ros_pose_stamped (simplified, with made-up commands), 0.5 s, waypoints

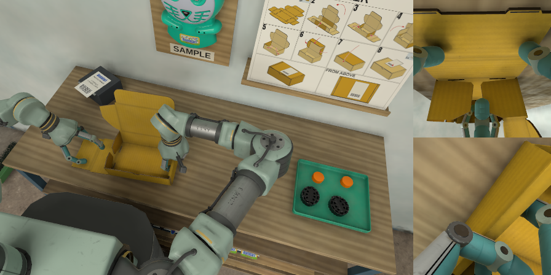R 440 -123 35, 2 -4 -100, -5 100 -4, 40, tips 0 32 86, 19 16 148, -22 15 147. L 433 178 29, 6 -54 -84, 85 46 -24, 80, tips 0 48 147, 38 -28 146, -42 -24 146. Base. Camera 13 -274 884, 54 7 -84, 19 -98 4
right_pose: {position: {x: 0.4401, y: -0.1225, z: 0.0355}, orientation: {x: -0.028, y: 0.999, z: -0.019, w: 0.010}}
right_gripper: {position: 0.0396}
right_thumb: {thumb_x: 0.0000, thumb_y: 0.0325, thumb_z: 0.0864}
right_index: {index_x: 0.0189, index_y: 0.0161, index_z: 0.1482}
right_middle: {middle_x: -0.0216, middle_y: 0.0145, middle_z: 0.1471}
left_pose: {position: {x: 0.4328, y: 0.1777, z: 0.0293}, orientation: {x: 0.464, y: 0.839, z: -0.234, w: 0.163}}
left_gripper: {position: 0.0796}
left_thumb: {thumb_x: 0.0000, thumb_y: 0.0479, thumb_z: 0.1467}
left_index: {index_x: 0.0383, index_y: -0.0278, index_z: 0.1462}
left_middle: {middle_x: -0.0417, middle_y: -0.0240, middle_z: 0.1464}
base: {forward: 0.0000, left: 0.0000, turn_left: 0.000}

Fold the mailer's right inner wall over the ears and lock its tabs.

right_pose: {position: {x: 0.4392, y: -0.1350, z: 0.0332}, orientation: {x: -0.022, y: 0.999, z: -0.034, w: -0.003}}
right_gripper: {position: 0.0246}
right_thumb: {thumb_x: 0.0000, thumb_y: 0.0289, thumb_z: 0.1024}
right_index: {index_x: 0.0120, index_y: 0.0037, index_z: 0.1443}
right_middle: {middle_x: -0.0114, middle_y: -0.0036, middle_z: 0.1404}
left_pose: {position: {x: 0.4245, y: 0.1836, z: 0.0057}, orientation: {x: 0.460, y: 0.842, z: -0.245, w: 0.140}}
left_gripper: {position: 0.0966}
left_thumb: {thumb_x: 0.0000, thumb_y: 0.0427, thumb_z: 0.1468}
left_index: {index_x: 0.0785, index_y: -0.0126, index_z: 0.1412}
left_middle: {middle_x: -0.0417, middle_y: -0.0246, middle_z: 0.1464}
